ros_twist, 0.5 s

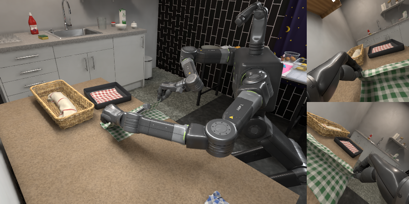R 480 109 79, 39 -7 -92, 86 -34 40, 0, tips 14 40 125, 23 52 126, 4 51 126, -12 47 122, -28 49 109. L 653 354 76, 39 -46 -80, -80 27 -54, 0, tips 13 -40 125, 21 -51 126, 4 -49 126, -12 -47 121, -28 -49 109. Base. Camera 297 1043 603, 20 -84 -50, -97 -25 4

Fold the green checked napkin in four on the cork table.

right_twist: {linear: {x: -0.030, y: 0.019, z: -0.035}, angular: {x: -0.02, y: -0.04, z: 0.08}}
right_gripper: {position: 0.000}
right_thumb: {thumb_x: 0.000, thumb_y: 0.000, thumb_z: 0.000}
right_index: {index_x: 0.000, index_y: 0.000, index_z: 0.000}
right_middle: {middle_x: 0.000, middle_y: 0.000, middle_z: 0.000}
right_ring: {ring_x: 0.000, ring_y: 0.000, ring_z: 0.000}
right_little: {little_x: 0.000, little_y: 0.000, little_z: 0.000}
left_twist: {linear: {x: -0.026, y: 0.015, z: -0.034}, angular: {x: -0.02, y: -0.05, z: 0.01}}
left_gripper: {position: 0.000}
left_thumb: {thumb_x: 0.000, thumb_y: 0.000, thumb_z: 0.000}
left_index: {index_x: 0.000, index_y: 0.000, index_z: 0.000}
left_middle: {middle_x: 0.000, middle_y: 0.000, middle_z: 0.000}
left_ring: {ring_x: 0.000, ring_y: 0.000, ring_z: 0.000}
left_little: {little_x: 0.000, little_y: 0.000, little_z: 0.000}
cmd_vel: {linear: {x: 0.000, y: 0.000}, angular: {z: 0.000}}
